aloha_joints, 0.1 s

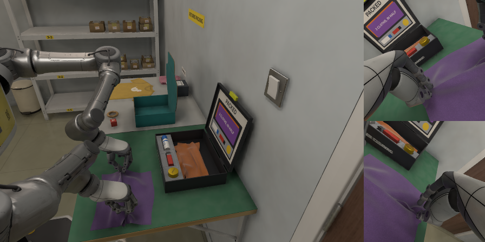R joints 77 71 -95 134 -149 69 -80, 494 -237 56, 8 0 -100, 100 -4 8, 11, tips 16 37 135, 26 64 136, 7 65 135, -11 44 71. L joints 87 25 -90 113 -138 87 -69, 501 -54 61, 8 0 -100, -100 3 -8, 0, tips 16 -37 133, 26 -49 134, 8 -49 134, -11 -47 60. Torso joints 696. Base. Camera 563 -743 701, 20 82 -53, 97 -22 2
[1.519, 0.432, -1.565, 1.970, -2.405, 1.523, -1.210, 0.00, 0.016, -0.037, 0.133, 0.026, -0.049, 0.134, 0.008, -0.049, 0.134, -0.011, -0.047, 0.060, 1.342, 1.242, -1.656, 2.340, -2.594, 1.199, -1.389, 0.11, 0.016, 0.037, 0.135, 0.026, 0.064, 0.136, 0.007, 0.065, 0.135, -0.011, 0.044, 0.071, 0.696, 0.000, 0.000, 0.000]

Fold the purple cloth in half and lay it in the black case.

[1.519, 0.432, -1.565, 1.971, -2.405, 1.524, -1.210, 0.00, 0.018, -0.056, 0.127, 0.022, -0.041, 0.130, 0.006, -0.041, 0.130, -0.011, -0.047, 0.060, 1.331, 1.232, -1.657, 2.336, -2.608, 1.205, -1.379, 0.27, 0.015, 0.029, 0.134, 0.026, 0.073, 0.135, 0.007, 0.073, 0.135, -0.011, 0.044, 0.071, 0.696, 0.000, 0.000, 0.000]
